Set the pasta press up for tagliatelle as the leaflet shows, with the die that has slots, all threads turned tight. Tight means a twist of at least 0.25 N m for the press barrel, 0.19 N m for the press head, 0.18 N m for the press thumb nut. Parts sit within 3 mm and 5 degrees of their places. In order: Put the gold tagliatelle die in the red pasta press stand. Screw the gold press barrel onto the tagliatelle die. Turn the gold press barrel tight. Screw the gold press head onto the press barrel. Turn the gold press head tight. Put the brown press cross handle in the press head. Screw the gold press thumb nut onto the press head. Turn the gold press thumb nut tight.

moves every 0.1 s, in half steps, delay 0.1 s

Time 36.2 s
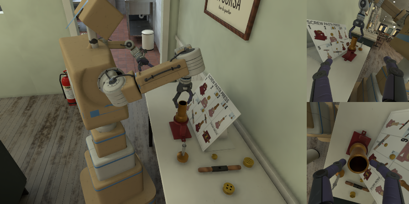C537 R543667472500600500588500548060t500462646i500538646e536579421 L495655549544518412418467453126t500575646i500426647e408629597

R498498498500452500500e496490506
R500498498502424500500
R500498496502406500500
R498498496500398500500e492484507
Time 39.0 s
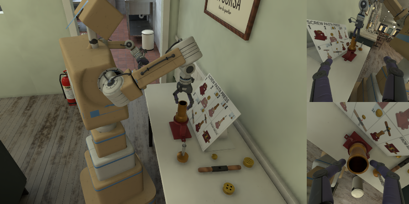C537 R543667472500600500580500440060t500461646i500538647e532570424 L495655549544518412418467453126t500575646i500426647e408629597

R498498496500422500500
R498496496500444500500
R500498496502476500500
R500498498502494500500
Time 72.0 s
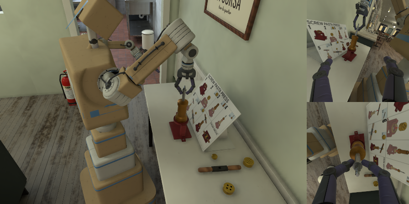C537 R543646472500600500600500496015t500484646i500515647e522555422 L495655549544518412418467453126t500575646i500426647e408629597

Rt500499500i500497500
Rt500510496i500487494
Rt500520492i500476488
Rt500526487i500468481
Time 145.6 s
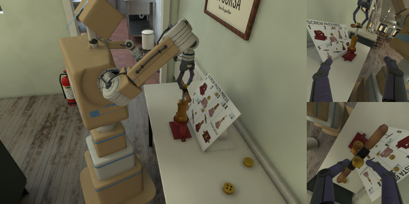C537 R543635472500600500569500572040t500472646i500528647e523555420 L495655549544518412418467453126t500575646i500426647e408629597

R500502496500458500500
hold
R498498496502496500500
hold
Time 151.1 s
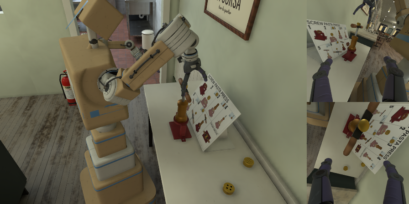C537 R552624449524597502579479558126t500425646i500574646e517548397 L495655549544518412418467453126t500575646i500426647e408629597

R527496422499500482500e492514431
R527498422501504480500
R527502420503508480500
R529504420505510478500
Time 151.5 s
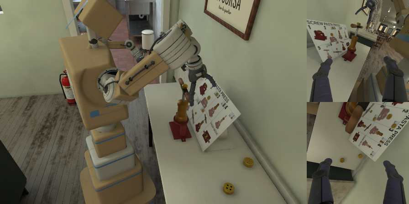C537 R558623432538593502575468558126t500426646i500574646e515551380 L495655549544518412418467453126t500575646i500426647e408629597

R527508422505514478500
R525510425507516478500
R520508441507512482500
R513506455505510486500
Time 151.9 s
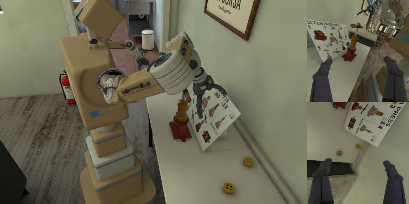C537 R565625415552585503573454549126t500426646i500574646e513561364 L495655549544518412418467453126t500575646i500426647e408629597

R506502476
R501498492500502498500
hold
hold
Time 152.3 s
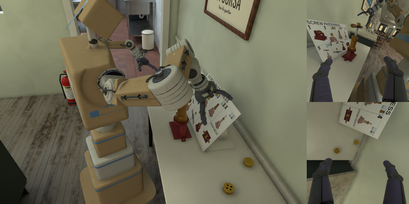C537 R568626409557582503572448545126t500426646i500574646e512567358 L495655549544518412418467453126t500575646i500426647e408629597

hold
hold
R496498500
R496498502
hold
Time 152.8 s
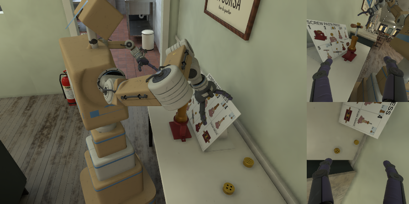C537 R567626409557582503573448545126t500426646i500574646e512566358 L495655549544518412418467453126t500575646i500426647e408629597

hold
hold
hold
hold
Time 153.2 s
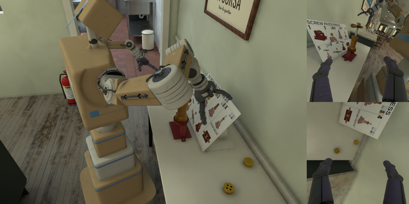C537 R567626409557582503573448545126t500426646i500574646e512566358 L495655549544518412418467453126t500575646i500426647e408629597

hold
hold
hold
hold
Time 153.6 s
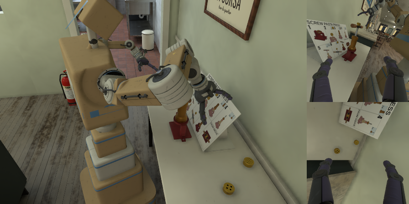C537 R567626409557582503573448545126t500426646i500574646e512566358 L495655549544518412418467453126t500575646i500426647e408629597

done
